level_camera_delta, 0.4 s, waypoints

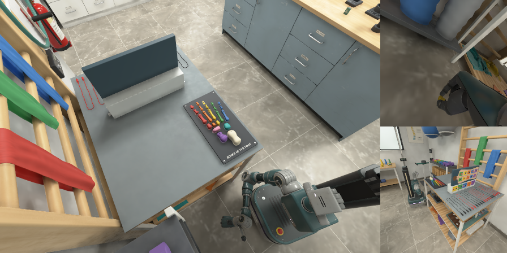R 230 1592 23, -2 100 -1, -100 -2 -2, 2, tips 14 33 125, 16 57 126, 6 44 70, -10 41 62, -21 40 57. Base. Camera 1692, -2 88 48, 100 2 0

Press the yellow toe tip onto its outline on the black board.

R500403501500500500498t501505499i500497499m500500500r500500500l500499500 B500500500
